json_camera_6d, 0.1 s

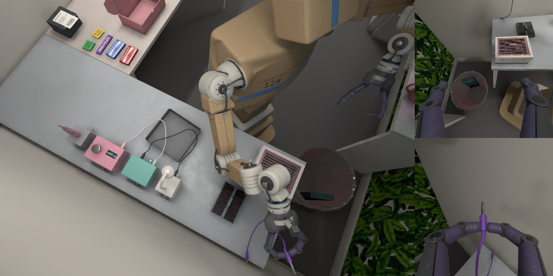R 227 339 633, 20 97 13, -97 21 -8, 7, tips 0 -13 130, 0 11 130. L 579 -110 845, -21 82 54, -93 -34 16, 126, tips 0 75 146, 0 -74 147. Base. Camera 1087, 2 -26 -97
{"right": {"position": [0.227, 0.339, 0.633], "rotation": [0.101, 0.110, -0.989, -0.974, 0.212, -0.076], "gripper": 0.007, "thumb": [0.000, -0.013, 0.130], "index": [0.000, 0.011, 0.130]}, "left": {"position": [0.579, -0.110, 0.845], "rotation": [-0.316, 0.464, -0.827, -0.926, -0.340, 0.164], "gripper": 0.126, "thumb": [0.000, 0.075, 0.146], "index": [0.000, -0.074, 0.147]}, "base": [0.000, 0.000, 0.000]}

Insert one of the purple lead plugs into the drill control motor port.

{"right": {"position": [0.235, 0.320, 0.584], "rotation": [0.096, 0.007, -0.995, -0.957, 0.274, -0.091], "gripper": 0.000, "thumb": [0.000, -0.005, 0.125], "index": [0.000, 0.002, 0.126]}, "left": {"position": [0.579, -0.110, 0.845], "rotation": [-0.316, 0.463, -0.828, -0.926, -0.340, 0.163], "gripper": 0.126, "thumb": [0.000, 0.075, 0.146], "index": [0.000, -0.074, 0.147]}, "base": [0.000, 0.000, 0.000]}
